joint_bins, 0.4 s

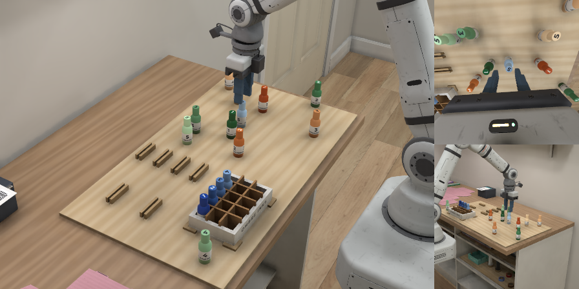R joints 8 22 106 0 52 -11, 554 -71 107, 0 0 -100, 5 -100 0, 36. Torso joints 405. Camera -103 1093 894, 43 -69 -58, -84 -55 3

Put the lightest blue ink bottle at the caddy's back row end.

129 132 128 128 125 127 83 128
